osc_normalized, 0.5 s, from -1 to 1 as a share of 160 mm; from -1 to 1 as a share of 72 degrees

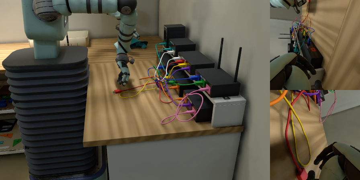R 332 -212 35, -39 -21 -90, 28 -95 10, 8, tips 14 25 91, 15 54 92, 6 36 62. L 508 347 118, 61 5 -79, -9 100 0, 8, tips 14 -25 90, 15 -54 92, 6 -37 62. Base. Camera 258 -1318 531, 12 90 -43, 99 -14 -2

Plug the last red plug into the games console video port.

[0.007, 0.001, -0.190, -0.001, 0.001, 0.007, 0.58, -0.006, -0.038, 0.000, -0.007, 0.036, 0.000, 0.000, 0.000, 0.000, 0.000, 0.000, 0.000, 0.000, 0.000, 0.000, 0.82, 0.000, 0.000, 0.000, 0.000, 0.000, 0.000, 0.000, 0.000, 0.000, 0.000, 0.000, 0.000]
